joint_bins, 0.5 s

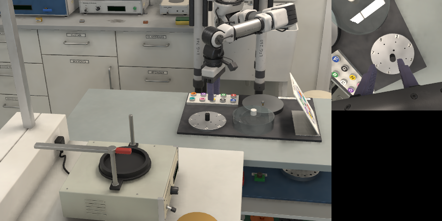R joints -47 108 90 97 72 89 59, 757 -24 129, -1 1 -100, 95 -32 -1, 44. Torso joints 623. Camera 2354 97 909, -87 -17 -47, -17 98 -4

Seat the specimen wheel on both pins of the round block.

139 116 144 129 142 115 117 101 128
